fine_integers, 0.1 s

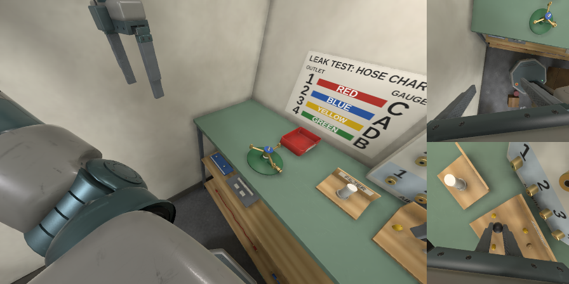R 543 -310 62, 0 0 -100, 48 -88 0, 27. L 289 448 327, 0 0 -100, 0 -100 0, 128. Base. Camera 116 53 489, 55 46 -70, 64 -77 0
54292,-31023,6163,30440,7768,-28,2693,28888,44830,32690,31403,-2,-32,12800,0,0,0

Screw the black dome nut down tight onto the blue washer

54231,-31023,7300,30430,7772,-67,15,28903,44837,32685,31405,-1,-16,12800,-3,1,2
